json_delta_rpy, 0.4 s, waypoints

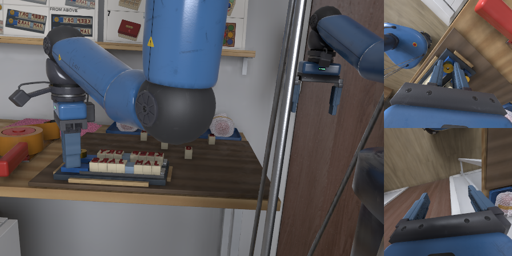R 571 -92 137, 0 0 -100, 0 100 0, 94. L 307 461 46, 1 0 -100, 84 54 1, 25. Base. Camera -300 190 288, 97 4 -25, 6 -100 6

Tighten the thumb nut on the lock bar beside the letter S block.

{"right": {"position": {"x": -0.4, "y": -0.5, "z": -0.4}, "rotation": {"roll": 0.0, "pitch": -0.1, "yaw": 0.0}}, "left": {"position": {"x": 0.1, "y": -0.1, "z": 1.2}, "rotation": {"roll": -0.1, "pitch": 0.2, "yaw": 0.0}, "grip": 0.43}, "base": {"forward": 0.1, "left": -0.1, "turn_left": 0.0}}
